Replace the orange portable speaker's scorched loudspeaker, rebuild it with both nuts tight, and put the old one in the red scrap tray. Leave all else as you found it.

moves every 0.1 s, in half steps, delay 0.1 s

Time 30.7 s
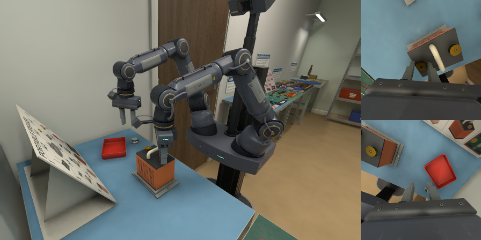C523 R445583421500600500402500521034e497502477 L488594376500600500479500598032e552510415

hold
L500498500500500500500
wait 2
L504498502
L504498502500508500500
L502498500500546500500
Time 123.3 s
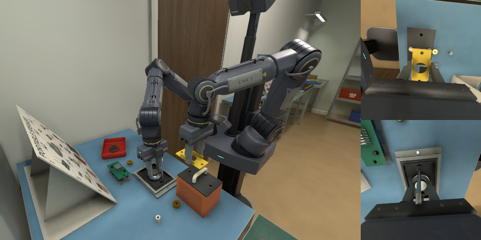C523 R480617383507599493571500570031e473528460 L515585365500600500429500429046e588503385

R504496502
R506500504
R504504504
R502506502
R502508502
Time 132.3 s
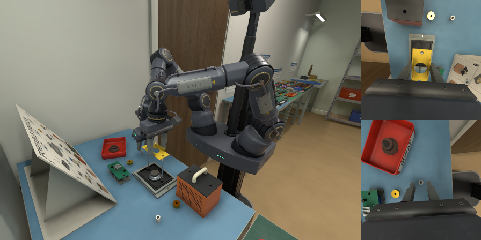C523 R459615425477595523571500571031e477515476 L482590382500600500429500429046e559515389

L502508502
L502510500
L502510500
L502510500
L502508500
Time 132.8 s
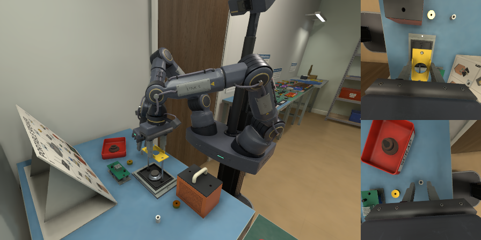C523 R459615425477595523571500571031e477515475 L482593382500600500429500429046e558515388

L504508500
L504508502
L502508502
hold
L502500500
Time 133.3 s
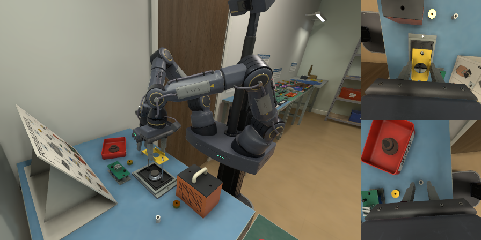C523 R459615425477595523571500571031e477515475 L482596382500600500429500429046e558516388

hold
hold
R500514502 L502516500
R498528504 L502534500
R500532504 L502548500
R502526502500500500480 L502552502
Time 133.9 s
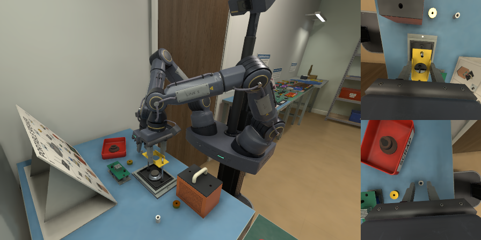C523 R459619425477595523571500571031e476517474 L482600382500600500429500429046e557517387

R502514502 L502552502
L502550502
L502540500
L502530500
L502522500
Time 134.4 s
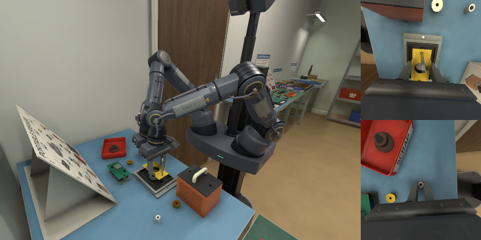C523 R459622425477595523571500571014e475518473 L482614382500600500429500429046e553522385

L502514500500500500511
L502506502
hold
hold
L502498500
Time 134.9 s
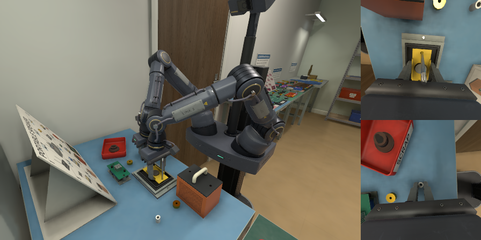C523 R459622425477595523571500571014e475518473 L482617382500600500429500429050e552523385

hold
hold
hold
L502478500
L502456500
L502432502
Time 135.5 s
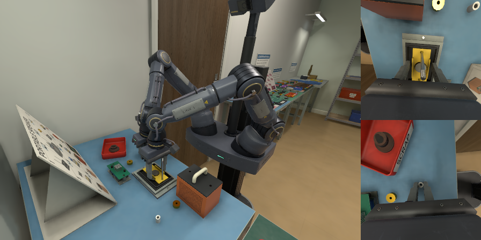C523 R458622425477595523571500571014e475518473 L482614382500600500429500429057e552522385

R502496500 L502414502
R502478500 L502406500
R502456500 L502410496500500500474
R502428500 L506430468494500496500
R502406500e521470534 L511454434490500490500
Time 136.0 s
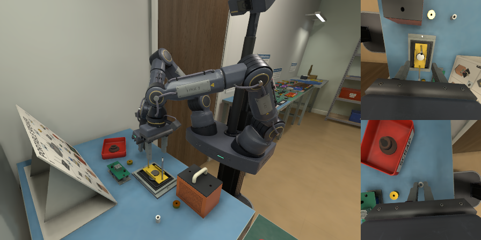C523 R459614425477595523571500571014e478514476 L482591379501600499429499430050e558515388

R502396500e523470536 L515478410486500486500
R502400496e524474526 L516494400484500484500
R512406476e520484504 L518500394482500482500
R523420452 L518504396482500484500
R531448430 L515520402482500484500
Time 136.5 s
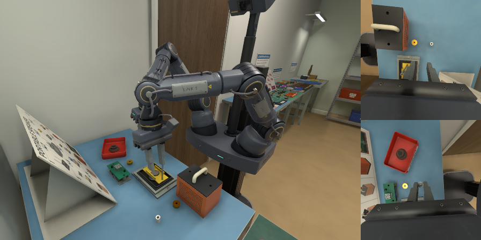C523 R460589421477595523571500571014e483509482 L485588355514598486429500430031e553521386

R537476415 L513542416484500486500
R539492405 L511570442490500492500
R539498409 L506586472496500498500
R535504425 L504584492
R527512440 L502574502
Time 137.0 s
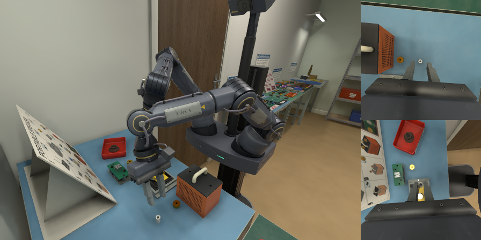C523 R470584398478595523571499571014e485514463 L488605338523595478429500429031e546533381

R517520466 L500552504
R506522488 L500532502
R502514500 L502514502
hold
L502498502
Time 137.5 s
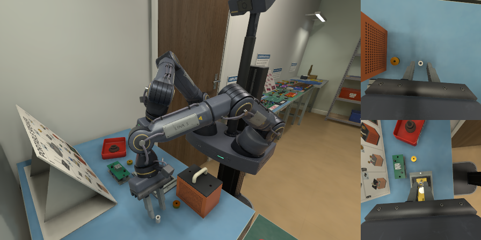C523 R472589391477595523571500571014e487518455 L488615339523595477429500429031e545537380

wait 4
L500498502
hold
hold
hold
R502502500
R502506500
R500508500
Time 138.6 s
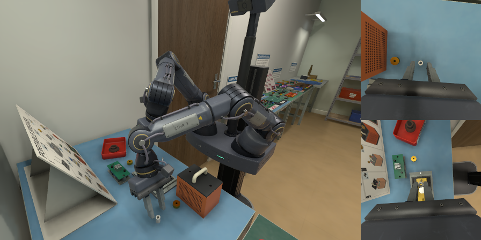C523 R473589391477595523571500571014e487518455 L488615339522595477429500429031e545537380

R500508502
R502510502
R502510502
R500508502
R500508502
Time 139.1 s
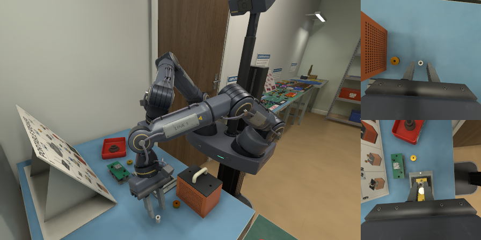C523 R472592391477595523571500571014e486519454 L488615339522595477429500429031e545537380

R502508500
R502508500
R502506502
R502502502
hold
